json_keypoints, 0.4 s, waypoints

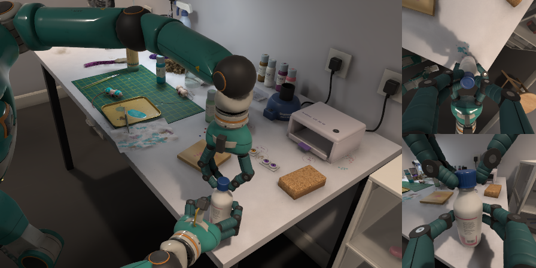R 634 15 816, 34 92 -21, 94 -35 0, 38, tips 0 -28 145, 12 26 146, -12 28 146. L 636 16 885, 0 -1 -100, 94 -35 1, 17, tips 0 17 145, 12 -16 145, -12 -18 146. Camera 649 -525 1373, -10 82 -57, 99 15 4
{"right": {"points": [593.4, -95.2, 841.3, 607.0, 24.9, 815.9, 661.7, 4.6, 816.1], "thumb": [0.0, -28.3, 144.8], "index": [11.5, 26.3, 145.7], "middle": [-11.5, 27.9, 146.2]}, "left": {"points": [635.8, 17.1, 1005.2, 653.5, 9.9, 885.4, 619.2, 22.9, 885.1], "thumb": [0.0, 16.7, 144.7], "index": [11.5, -16.2, 145.3], "middle": [-11.5, -18.0, 145.8]}}

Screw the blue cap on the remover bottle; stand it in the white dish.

{"right": {"points": [594.4, -95.5, 841.3, 614.7, 22.1, 816.0, 655.7, 6.9, 816.0], "thumb": [0.0, -1.7, 134.4], "index": [11.5, 6.6, 139.5], "middle": [-11.5, 5.2, 139.2]}, "left": {"points": [634.5, 15.3, 1002.9, 637.9, 4.6, 882.9, 632.4, 25.6, 882.9], "thumb": [0.0, -3.3, 134.7], "index": [11.5, -0.9, 139.4], "middle": [-11.5, -0.1, 138.8]}}
